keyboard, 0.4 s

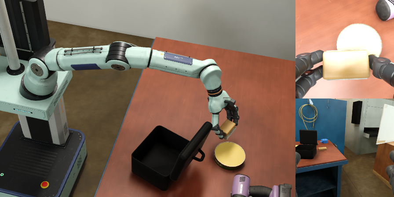R -778 1113 1178, 79 7 -61, -61 0 -79, 152, tips 0 -92 177, 15 90 178, -15 90 178. L 379 1381 1165, 37 89 -28, -61 0 -80, 70, tips 0 49 176, 15 -43 178, -15 -44 178. Camera 1505, 2 72 69, 100 -3 0

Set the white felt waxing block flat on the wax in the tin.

L> d6 f1 s3 e1 x15
